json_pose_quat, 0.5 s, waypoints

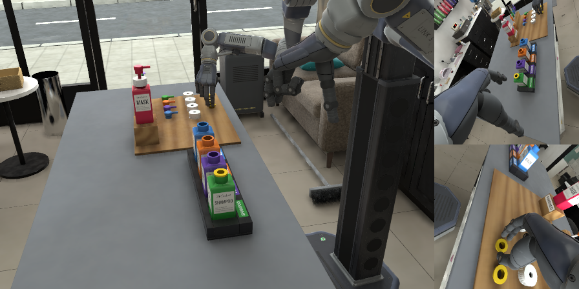R 334 -402 36, 0 0 -100, 42 91 0, 32, tips 15 23 124, 24 70 126, 7 70 125, -10 41 66, -22 39 60. L 381 447 351, 0 0 -100, -48 87 0, 96, tips 15 12 123, 23 -106 124, 6 -106 125, -10 -40 66, -21 -39 60. Base. Camera 683 1043 627, -22 -86 -46, -96 26 -3
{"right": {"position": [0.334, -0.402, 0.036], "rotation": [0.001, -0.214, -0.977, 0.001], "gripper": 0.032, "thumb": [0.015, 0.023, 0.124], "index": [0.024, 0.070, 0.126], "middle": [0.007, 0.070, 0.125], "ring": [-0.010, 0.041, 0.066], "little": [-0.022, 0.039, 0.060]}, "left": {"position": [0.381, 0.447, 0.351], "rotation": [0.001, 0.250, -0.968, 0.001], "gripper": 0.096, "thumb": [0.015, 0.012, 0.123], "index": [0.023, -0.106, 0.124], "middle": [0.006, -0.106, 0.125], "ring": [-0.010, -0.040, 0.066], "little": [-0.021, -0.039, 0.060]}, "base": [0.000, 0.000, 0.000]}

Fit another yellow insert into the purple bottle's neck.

{"right": {"position": [0.334, -0.402, 0.024], "rotation": [0.000, -0.214, -0.977, 0.002], "gripper": 0.010, "thumb": [0.016, 0.032, 0.123], "index": [0.023, 0.062, 0.125], "middle": [0.007, 0.062, 0.124], "ring": [-0.010, 0.041, 0.064], "little": [-0.021, 0.039, 0.058]}, "left": {"middle": [0.005, -0.106, 0.125], "little": [-0.021, -0.039, 0.061]}}
